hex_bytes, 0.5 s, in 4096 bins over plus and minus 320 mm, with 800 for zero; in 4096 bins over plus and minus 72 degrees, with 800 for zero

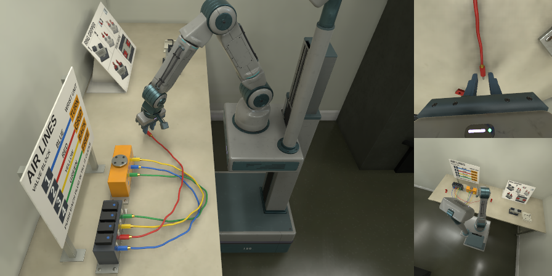R -210 939 969, -21 95 22, -72 -1 -69, 24. Base. Camera 976, 3 71 70, 100 -4 0

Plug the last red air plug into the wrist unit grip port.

82480186B80A7F67FDC88800800800
